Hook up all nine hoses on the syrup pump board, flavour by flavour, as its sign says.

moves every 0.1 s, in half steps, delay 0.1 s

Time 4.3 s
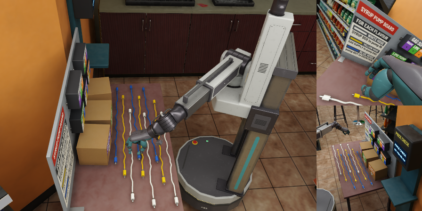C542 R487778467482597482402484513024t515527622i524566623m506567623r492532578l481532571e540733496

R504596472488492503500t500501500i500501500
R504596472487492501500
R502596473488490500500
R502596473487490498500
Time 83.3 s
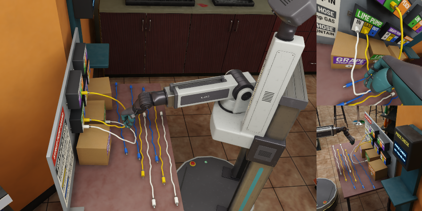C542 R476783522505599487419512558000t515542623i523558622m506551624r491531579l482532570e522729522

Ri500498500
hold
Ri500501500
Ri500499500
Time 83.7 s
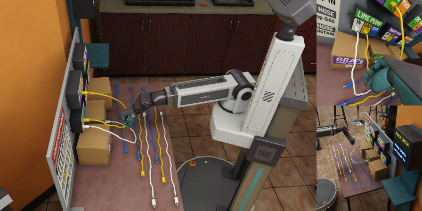C542 R476783522505599487419512558000t515543623i523557622m506552624r491531579l482532570e522729522

Ri500496499
Ri500496499
Ri500496499
Rt500507497i500499500m500496498r500500499
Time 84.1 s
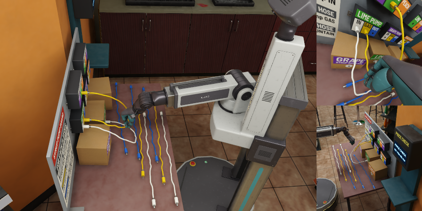C542 R476783522505599487419512558000t515543623i524554621m506552624r491531579l482532570e522729522

Rt500506498m500497498r500499497l501500498
Rt500505498r500499496l501500497
Rt500505498r500499496
Rr500499496l501500497
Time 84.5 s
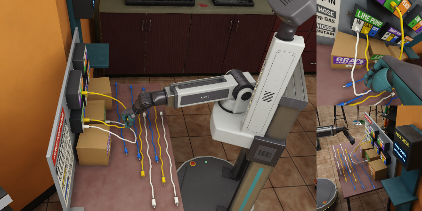C542 R476783522505599487419512558000t515544622i524554621m507552623r491530576l482532567e522729522

Rr500499496
Rm499496499l501499498
Rr500500497
R500502496t500503498m499498499
R499506484498494501500t500496499i500505501m500504499r500501501l500501502
R499516465495488503500t500488500i501510502m500513501r500501503l500501505
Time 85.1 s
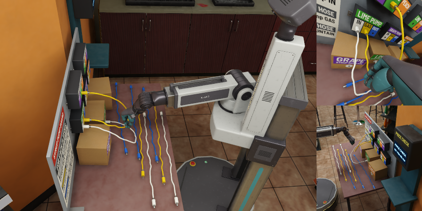C542 R476783521505599487419512558000t515544622i524554621m506552623r492530572l483531564e522730521

R498530444490478506500t500485500i500512502m500514500l500501506
R498542436487472506500r500501503
R500552439486468504500r499501503
R499558446484466505500l500501502
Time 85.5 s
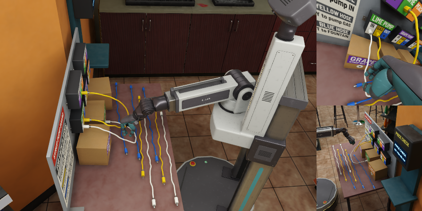C542 R476790510504598482411512544020t515531622i524565623m506565623r492531576l482531569e524735517

R499560456484468505500
R498562466484468505500
R499566475484466505500
R499568484484466508500
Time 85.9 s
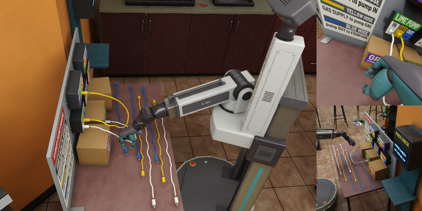C542 R476805498507596472402512516023t515528622i524567623m506567623r491532579l482532571e523750519

R497566492483468511500
R499562506485470514500
R497558521487472517500
R496548543487474520500
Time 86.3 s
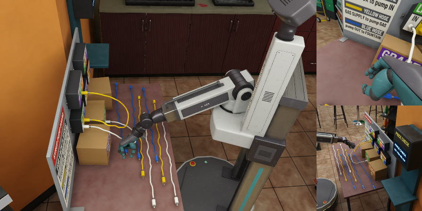C542 R476819497507593464400504492023t515528622i524567623m506567623r491532579l482532571e523765527

R493538568486478523500
R488526587489484524500
R485512594491490520500
R486504584493494511500
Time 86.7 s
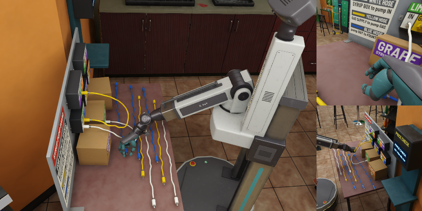C542 R474826512497590456404486478023t515528622i524567623m506567623r491532579l482532571e523775546

R489502558496498505500
R492500536
hold
hold
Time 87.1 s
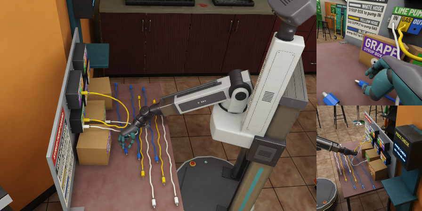C542 R472826522495589454405482476023t515528622i524567623m506567623r491532579l482532571e522777553

R499500503l501501500
hold
R499504503497500499500
R499512503
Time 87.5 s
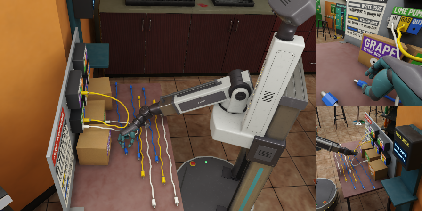C542 R472826523495589454405482476023t515528622i524567623m506567623r491532579l482533570e521777554

R500518504497500499500l501500501
R500522504
R499524503
R499520503
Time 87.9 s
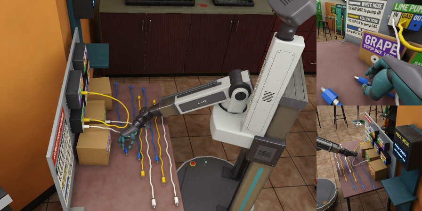C542 R472830523495588453405482476023t515528622i524567623m506567623r491532579l482533571e521780554

R499514503
hold
Rt498499501
hold
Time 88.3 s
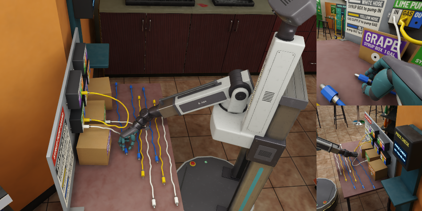C542 R472832523495588453405482476022t517530621i524567623m506567623r491532579l482533571e521782555

hold
Rt498500501i500493499m500496500
Rt498503501i500492499m500494500
R497504499498500501500l500499500
Rt498504500i500495499m500494500l500499500
